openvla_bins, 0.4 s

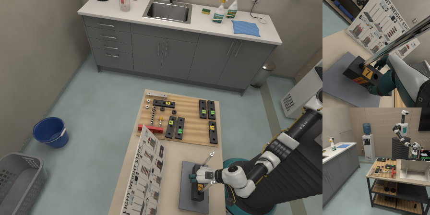R 198 386 886, -9 50 86, -98 -19 1, 59, tips 15 9 125, 24 83 126, 6 84 126, -10 42 58, -22 41 52. Base. Camera 1048, 7 -59 -80

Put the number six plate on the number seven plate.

129 122 117 128 128 127 160 128 130 128 128 127 128 128 127 128 128 127 133 128 128 132 128 128 128
